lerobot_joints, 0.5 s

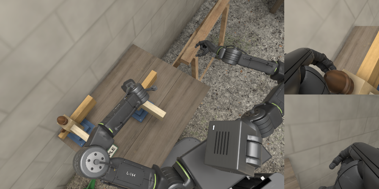R joints 32 79 -28 128 46 -54 95, 522 -290 237, 42 49 -77, 85 -51 14, 23, tips 12 15 104, 13 64 105, 6 37 62, -8 33 55, -18 33 50. L joints 136 38 -126 120 82 -59 80, 496 119 270, -2 -1 -100, -100 3 2, 42, tips 13 -11 104, 20 -66 105, 6 -66 105, -9 -36 47, -18 -35 43. Torso joints 676. Base. Camera 142 232 1147, 33 -15 -93, -53 -85 -6
{"right_j1.pos": 31.6, "right_j2.pos": 79.4, "right_j3.pos": -27.8, "right_j4.pos": 127.7, "right_j5.pos": 46.3, "right_j6.pos": -53.8, "right_j7.pos": 94.9, "right_grip.pos": 28, "right_thumb_x.pos": 12.4, "right_thumb_y.pos": 14.8, "right_thumb_z.pos": 104.5, "right_index_x.pos": 12.9, "right_index_y.pos": 63.9, "right_index_z.pos": 105.1, "right_middle_x.pos": 5.6, "right_middle_y.pos": 36.8, "right_middle_z.pos": 61.9, "right_ring_x.pos": -8.1, "right_ring_y.pos": 33.3, "right_ring_z.pos": 54.9, "right_little_x.pos": -18.2, "right_little_y.pos": 32.9, "right_little_z.pos": 49.9, "left_j1.pos": 136.1, "left_j2.pos": 38.0, "left_j3.pos": -125.6, "left_j4.pos": 119.8, "left_j5.pos": 81.9, "left_j6.pos": -59.3, "left_j7.pos": 80.3, "left_grip.pos": 52, "left_thumb_x.pos": 12.9, "left_thumb_y.pos": -11.2, "left_thumb_z.pos": 104.5, "left_index_x.pos": 20.2, "left_index_y.pos": -65.6, "left_index_z.pos": 104.9, "left_middle_x.pos": 5.6, "left_middle_y.pos": -66.1, "left_middle_z.pos": 105.3, "left_ring_x.pos": -8.9, "left_ring_y.pos": -36.2, "left_ring_z.pos": 47.3, "left_little_x.pos": -18.3, "left_little_y.pos": -34.8, "left_little_z.pos": 43.0, "t1.pos": 675.7, "forward.pos": 0.0, "left.pos": 0.0, "turn_left.pos": 0.0}

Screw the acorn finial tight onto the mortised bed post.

{"right_j1.pos": 31.6, "right_j2.pos": 79.3, "right_j3.pos": -27.8, "right_j4.pos": 127.7, "right_j5.pos": 46.3, "right_j6.pos": -54.0, "right_j7.pos": 94.9, "right_grip.pos": 29, "right_thumb_x.pos": 12.3, "right_thumb_y.pos": 14.9, "right_thumb_z.pos": 104.5, "right_index_x.pos": 13.0, "right_index_y.pos": 64.0, "right_index_z.pos": 105.1, "right_middle_x.pos": 5.6, "right_middle_y.pos": 36.8, "right_middle_z.pos": 62.0, "right_ring_x.pos": -8.1, "right_ring_y.pos": 33.3, "right_ring_z.pos": 54.9, "right_little_x.pos": -17.9, "right_little_y.pos": 32.9, "right_little_z.pos": 49.4, "left_j1.pos": 141.5, "left_j2.pos": 10.8, "left_j3.pos": -135.6, "left_j4.pos": 104.2, "left_j5.pos": 107.6, "left_j6.pos": -79.5, "left_j7.pos": 129.6, "left_grip.pos": 51, "left_thumb_x.pos": 13.1, "left_thumb_y.pos": -11.9, "left_thumb_z.pos": 104.5, "left_index_x.pos": 20.2, "left_index_y.pos": -65.4, "left_index_z.pos": 104.9, "left_middle_x.pos": 5.6, "left_middle_y.pos": -66.3, "left_middle_z.pos": 104.9, "left_ring_x.pos": -8.8, "left_ring_y.pos": -34.5, "left_ring_z.pos": 51.5, "left_little_x.pos": -17.5, "left_little_y.pos": -33.5, "left_little_z.pos": 48.2, "t1.pos": 675.6, "forward.pos": 0.0, "left.pos": 0.0, "turn_left.pos": 0.0}
